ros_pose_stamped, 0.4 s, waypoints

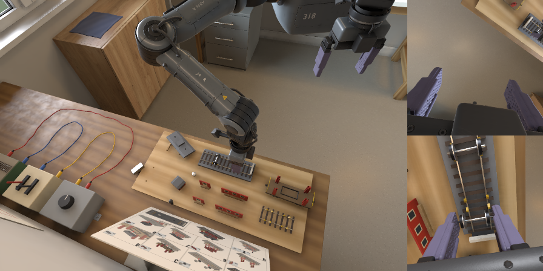R 402 -301 869, 0 0 -100, -93 37 0, 49. L 315 -55 1201, 0 0 -100, 0 -100 0, 94. Base. Camera 773 -367 1611, -56 -7 -83, 1 100 -9
right_pose: {position: {x: 0.4017, y: -0.3010, z: 0.8688}, orientation: {x: -0.559, y: 0.829, z: 0.000, w: 0.002}}
right_gripper: {position: 0.0489}
left_pose: {position: {x: 0.3155, y: -0.0551, z: 1.2013}, orientation: {x: 1.000, y: 0.000, z: -0.001, w: 0.000}}
left_gripper: {position: 0.0940}
base: {forward: 0.0000, left: 0.0000, turn_left: 0.000}

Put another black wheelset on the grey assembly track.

right_pose: {position: {x: 0.3934, y: -0.3071, z: 0.8578}, orientation: {x: -0.558, y: 0.830, z: 0.000, w: 0.002}}
right_gripper: {position: 0.0389}
left_pose: {position: {x: 0.3164, y: -0.0547, z: 1.2016}, orientation: {x: 1.000, y: 0.000, z: 0.000, w: 0.000}}
base: {forward: 0.0004, left: 0.0005, turn_left: 0.000}
